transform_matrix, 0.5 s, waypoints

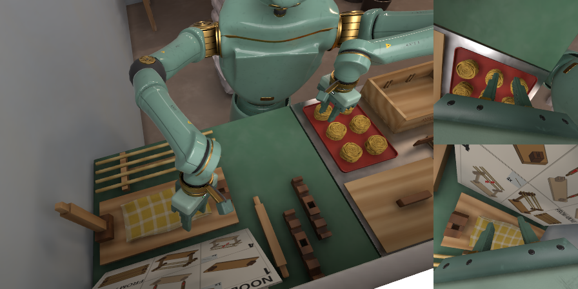R 733 -250 152, 29 -17 -94, 81 -49 34, 50. L 404 149 118, 2 -1 -100, -90 -43 -1, 30. Base. Camera 891 -143 731, -53 -8 -84, -2 100 -9
right matrix: 0.513 0.807 0.291 0.733 0.858 -0.486 -0.167 -0.250 0.006 0.335 -0.942 0.152; gripper: 0.050
left matrix: 0.430 -0.902 0.019 0.404 -0.903 -0.431 -0.010 0.149 0.017 -0.013 -1.000 0.118; gripper: 0.030
base: 0.000 0.000 0.000

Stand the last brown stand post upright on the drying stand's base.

right matrix: 0.697 0.528 0.485 0.749 0.560 -0.823 0.090 -0.136 0.447 0.209 -0.870 0.122
left matrix: 0.430 -0.903 0.019 0.404 -0.903 -0.430 -0.010 0.149 0.017 -0.013 -1.000 0.118
